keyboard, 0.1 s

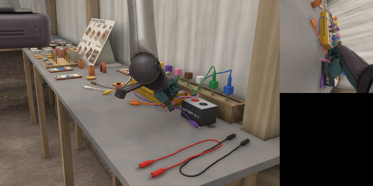R 109 312 815, 53 83 16, -2 -18 98, 0, tips 17 36 105, 19 55 107, 6 43 68, -10 40 60, -21 40 55. Base. Camera 352, 0 31 95, 100 -1 0

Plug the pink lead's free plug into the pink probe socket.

> middle 0 0 -2 ring 1 1 -1 little 0 1 -1
